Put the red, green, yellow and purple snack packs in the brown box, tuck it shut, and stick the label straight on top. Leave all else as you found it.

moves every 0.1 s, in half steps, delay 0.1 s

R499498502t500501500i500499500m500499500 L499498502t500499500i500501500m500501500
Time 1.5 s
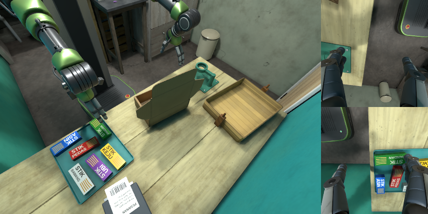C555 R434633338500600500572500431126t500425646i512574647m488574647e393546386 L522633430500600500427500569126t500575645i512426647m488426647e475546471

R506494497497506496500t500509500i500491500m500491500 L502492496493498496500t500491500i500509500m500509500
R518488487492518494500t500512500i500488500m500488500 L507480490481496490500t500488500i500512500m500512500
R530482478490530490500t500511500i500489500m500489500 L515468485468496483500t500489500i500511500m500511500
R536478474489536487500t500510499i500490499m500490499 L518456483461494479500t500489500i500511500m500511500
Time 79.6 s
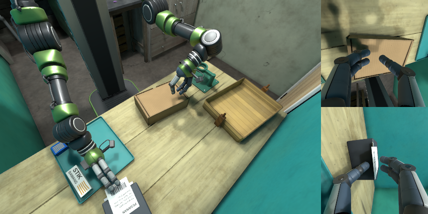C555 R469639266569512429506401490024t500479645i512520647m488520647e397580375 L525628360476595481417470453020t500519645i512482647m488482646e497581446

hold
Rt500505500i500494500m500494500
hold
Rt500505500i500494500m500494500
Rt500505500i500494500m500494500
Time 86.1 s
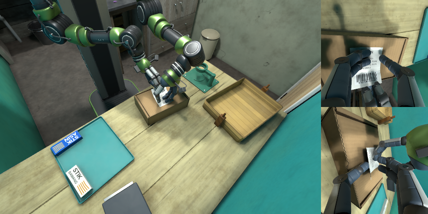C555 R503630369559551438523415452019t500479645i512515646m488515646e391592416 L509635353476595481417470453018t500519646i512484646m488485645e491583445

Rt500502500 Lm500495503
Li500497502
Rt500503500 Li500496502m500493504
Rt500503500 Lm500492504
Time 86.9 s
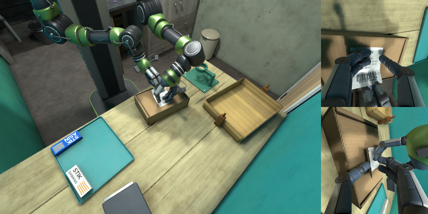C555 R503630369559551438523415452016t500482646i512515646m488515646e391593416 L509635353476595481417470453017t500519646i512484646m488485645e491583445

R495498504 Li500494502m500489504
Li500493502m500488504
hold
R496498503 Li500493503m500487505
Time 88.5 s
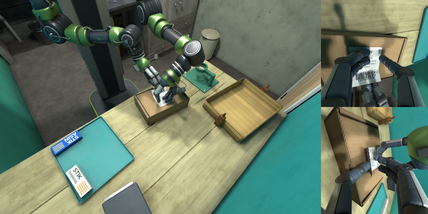C555 R503630370559551438523415452015t500483645i512515646m488515646e390593417 L509635353476595481417470453019t500519646i512482647m488483647e491583445

hold
hold
L498512504499500502500
hold
R500502500 Lm500483504
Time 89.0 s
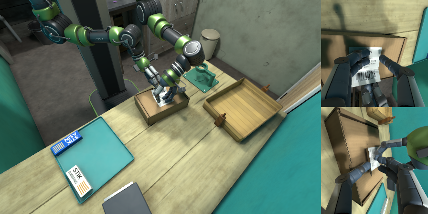C555 R502630370559551438523415452015t500483645i512515646m488515646e390593417 L509635353476595480417469453020t500519646i512482647m488482646e491583445

hold
L498514504500500500500
Li500494501
hold
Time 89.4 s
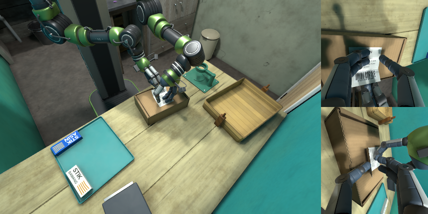C555 R503630370559551438523415452015t500483645i512515646m488515646e390593417 L509635353476595480417469453020t500519646i512481647m488482646e491583445

hold
R489498512
R476496524 L498512504i500495502
R459494535 L498502504
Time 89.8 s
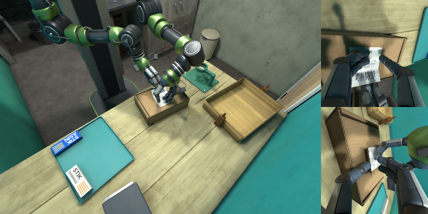C555 R502630370559551438523415452015t500483645i512515646m488515646e390593417 L509635353476595480417469453020t500519646i512481646m488482646e491583445

R446490537498500499500 L496490507
R429480523495500497500 L492482514i500496502m500483504
R415468502489500494500 L488476523i500499501
R406460484487500491500 L478482538i500504499m500491501
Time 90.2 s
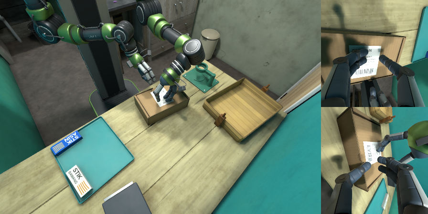C555 R493628375559550437523414453015t500483645i512515646m488515646e381594419 L509633354476595480417469453028t500519646i512477648m488472650e490583446

R400456474485502490500 L472490548m500502499
R401456470485502490500 L474502545i500504498m500512497
R405456470484502492500 L480514533i500502499m500514497
R424464473486500492500 L489522517
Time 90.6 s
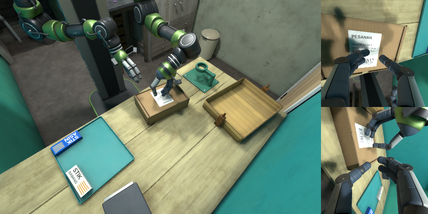C555 R477621371562542433518410460015t500483645i512515646m488515646e365593423 L505632361476595480417469453025t500519646i512481647m488474648e486587452

R443474479489500494500 L495528509m500506499
R467486489 L499526502
L500518500
R496496500 L497514501
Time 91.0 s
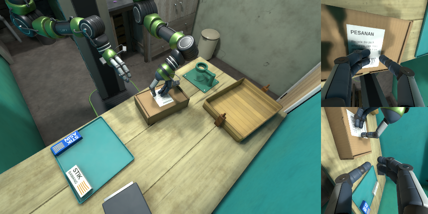C555 R468617368563536431515408465015t500483645i512515646m488515646e355591427 L504636362476595480417469453019t500519646i512483646m488484646e485588454

L497510501
R498500499 L495496502m500496502
L493484505i500497502
L487478516i500497502m500495502
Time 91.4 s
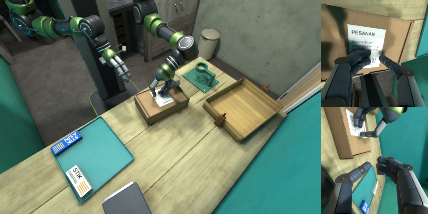C555 R468617367563536431515407465015t500483645i512515646m488515646e355591427 L504636362476595480417469453018t500519646i512483646m488484646e485587454

L483478527m500496501
L482492529i500500499m500499500
L487506525i500501499m500501499
L492516514
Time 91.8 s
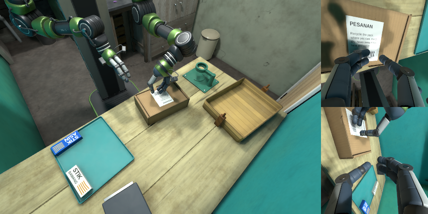C555 R468617367563536431515407465015t500483645i512515646m488515646e354591427 L502633365476595480417469453021t500519646i512481647m488480647e483589457

R500500500 L496520507
L499518502
L499514502
hold
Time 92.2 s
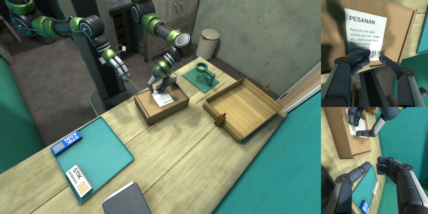C555 R468617367563536431515407465015t500483645i512515646m488515646e354591427 L501636367476595480417469453019t500519646i512483646m488483646e482589459

L497510501i500498501m500498502
hold
Li500497502
L496508500i500496502m500496503
Lm500495503
Rt500491500i500509500m500509500 L497496501t500508500i500486502m500485503
Rt500483500i500518500m500518500 L501472503498500499500t500516500i500475502m500474502
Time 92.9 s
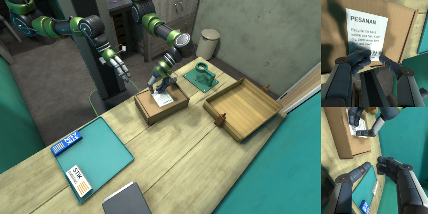C555 R468617367563536431515407465015t500483645i512515646m488515646e354591427 L501636367476595480417469453017t500519646i512484646m488485645e482589458

Rt500479500i500522500m500521500 L523448512495500497500t500519499i500468500m500467500
L558430527489500494500i500471498m500470498
L588422538484500492500i500493499m500492499
L605424545482500491500t500502500i500505500m500505500
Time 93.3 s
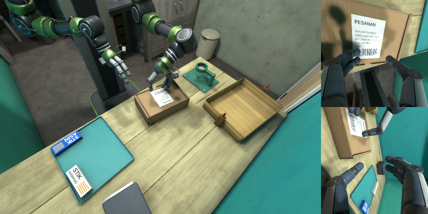C555 R468617367563536431515408465054t500464645i512535646m488534647e354591427 L505630368477595478417469454064t500537645i512456647m488456647e483590459

L611426548481500490500i500510501m500510501
Rm500501500 L610430545482500491500
L596438540485500490500
L573452532489500492500
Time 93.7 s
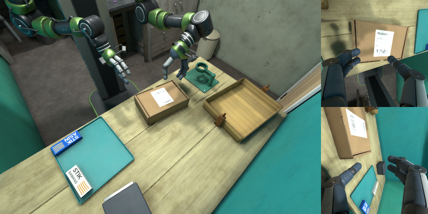C555 R468617367563536431515407465060t500461645i512538646m488537646e354591427 L522618375482593468415469457061t500539645i512461647m488460647e488589461

L547468523
hold
hold
hold
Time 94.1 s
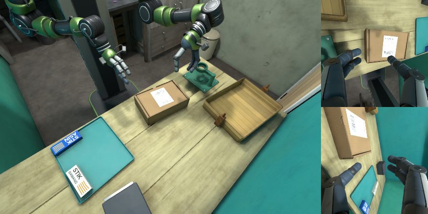C555 R468617367563536431515407465060t500461645i512538646m488538646e354591427 L532611379486592463414470458060t500539645i512462647m488462647e492588461

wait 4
R496498503
hold
hold
hold
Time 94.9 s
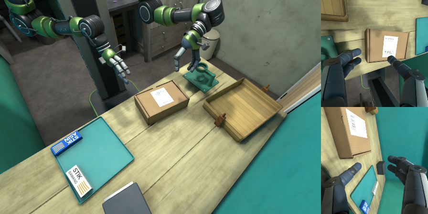C555 R468617367563536431515407465060t500461645i512538646m488538646e354591427 L533611380486592463414470458060t500539645i512462647m488462647e492588461

hold
hold
hold
hold
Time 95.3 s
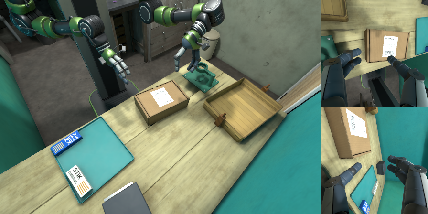C555 R468617367563536431515407465060t500461645i512538646m488538646e354591427 L533611380486592464414470458060t500539645i512462647m488462647e492588461

hold
hold
hold
hold
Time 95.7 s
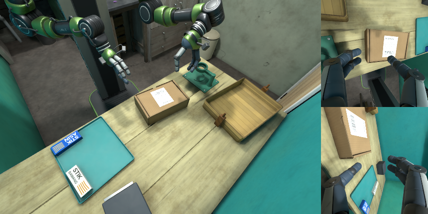C555 R468617367563536431515407465060t500461645i512538646m488538646e354591427 L533611380486592464414470458060t500539645i512462647m488462647e492588461

done
